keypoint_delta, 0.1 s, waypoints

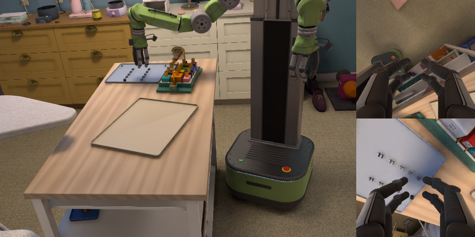R -253 680 1788, -7 100 -3, 38 0 -93, 30, tips 18 -23 146, 18 23 147, -18 22 146, -18 -23 147. L 389 562 1217, -1 100 0, -72 -1 -69, 22, tips 18 19 146, 18 -19 146, -18 -19 146, -18 19 147. Base. Camera 768, -5 49 87, 100 9 0

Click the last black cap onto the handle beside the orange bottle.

R479506493492500500512500500t500500500i500501500m500500500r500500500 L500500500503500503497500497t500500500i500500500m500500500r500499500 B500500500
